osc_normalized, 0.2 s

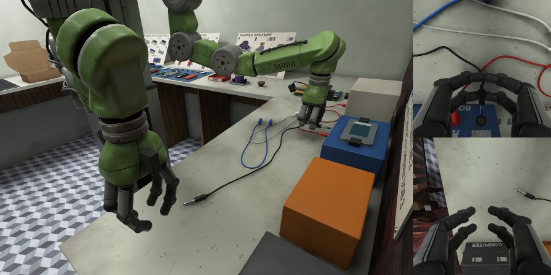R 436 -309 960, 0 0 -100, 0 100 0, 21, tips 18 -19 147, 18 19 147, -18 19 147, -18 -19 147. L 525 298 887, -4 0 -100, 2 100 0, 0, tips 18 8 131, 18 -3 131, -18 -11 130, -18 11 129. Base. Camera 695 -443 1244, -57 66 -48, 78 63 -7

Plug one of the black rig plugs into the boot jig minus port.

[0.000, 0.000, 0.000, 0.000, 0.000, 0.000, 0.66, 0.000, 0.000, 0.000, 0.000, 0.000, 0.000, 0.000, 0.000, 0.000, 0.000, 0.000, 0.000, 0.000, 0.000, 0.000, 0.000, 0.000, 0.000, 1.00, 0.000, 0.000, 0.000, 0.000, 0.000, 0.000, 0.000, 0.000, 0.000, 0.000, 0.000, 0.000, 0.000, 0.000, 0.000]
